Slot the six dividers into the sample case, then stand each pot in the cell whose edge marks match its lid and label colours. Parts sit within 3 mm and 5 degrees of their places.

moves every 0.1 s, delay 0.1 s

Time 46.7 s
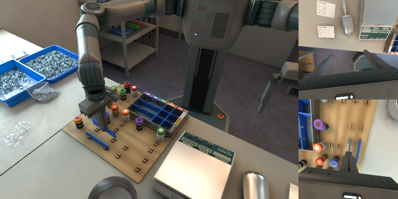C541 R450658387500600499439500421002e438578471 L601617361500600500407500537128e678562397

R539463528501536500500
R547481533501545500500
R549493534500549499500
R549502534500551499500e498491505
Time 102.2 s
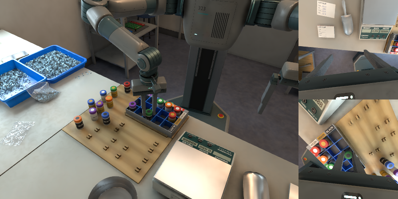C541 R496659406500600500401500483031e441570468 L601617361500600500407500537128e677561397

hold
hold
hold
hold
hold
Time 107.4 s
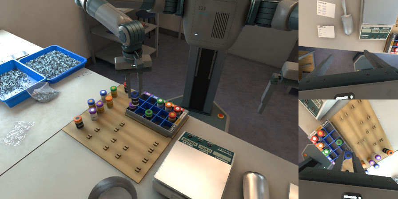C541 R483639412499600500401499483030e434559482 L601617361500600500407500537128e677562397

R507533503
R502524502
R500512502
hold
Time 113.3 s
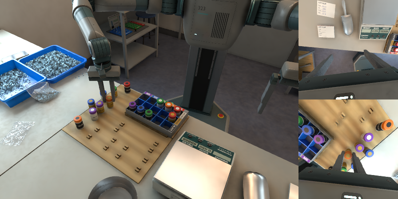C541 R449661430500600500400500499031e420573508 L601617361500600500407500537128e677562397

R501497501
R502484501e502491497
R505469499e503485496
R516453495500499500500e506477490
R531446491500498500500
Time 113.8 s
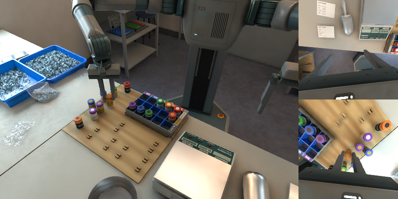C541 R450657430500600500400500499031e420570509 L601617361500600500407500537128e677562397

R547452485500497500500
R560464480500495500500
R568478478501495500500e526481447
R572487476500494500500e529484445
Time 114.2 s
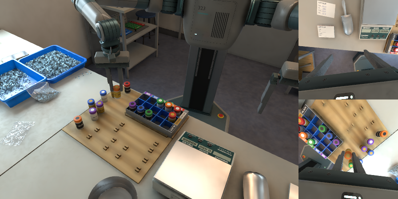C541 R463641426500600499400500496031e424562501 L601617361500600500407500537128e677561397

R573494477500494500500e533488443
R574500477500494500500e536495442
R573506477500495499500e539498443
R570513478500495499500
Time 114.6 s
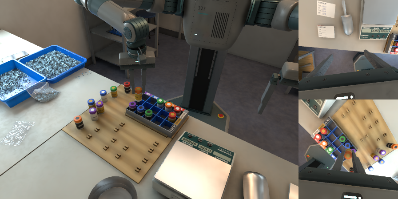C541 R488638417499600500401499489031e434557481 L601617361500600500407500537128e677561397

R558521482499496499500
R544527486
R526526493
R511520497
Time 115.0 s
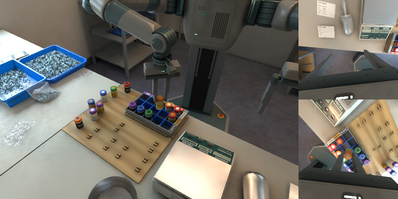C541 R509644410500600501401500484031e447559465 L601617361500600500407500537128e677561397

R503512500
R500505501
hold
hold
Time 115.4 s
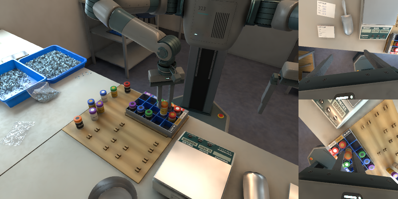C541 R512650409500600500401500484031e448563462 L601617361500600500407500537128e677561397

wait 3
R499499502
hold
hold
R499499501
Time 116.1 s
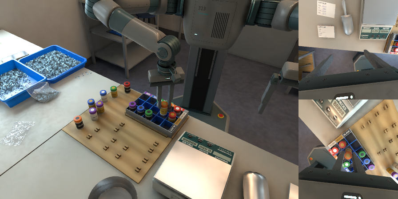C541 R512650409500600500401500484031e448563462 L601617361500600500407500537128e678562397

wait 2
R500510501
R500520501
R500524501
R499521500
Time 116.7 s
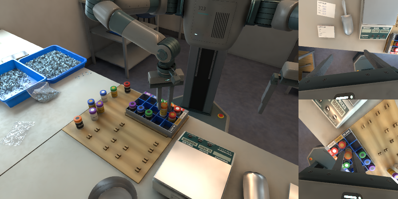C541 R512653409500600500401500484031e448565462 L601617361500600500407500537128e677562397

R500514501
R500508501
R500503501
R500501501500500500515
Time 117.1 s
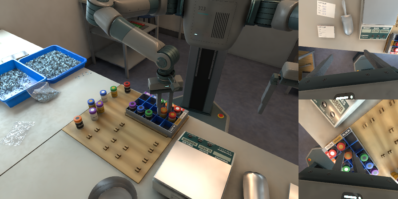C541 R512659409500600500401500484031e448568461 L601617361500600500407500537128e677561397

hold
hold
hold
hold
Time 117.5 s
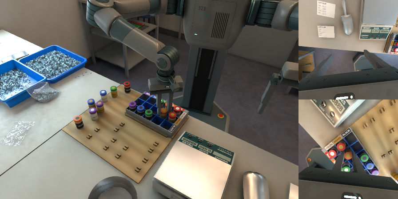C541 R512660409500600500401500484031e448569461 L601617361500600500407500537128e677561397

hold
hold
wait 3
R499483502e501490501
R497467504e499478506
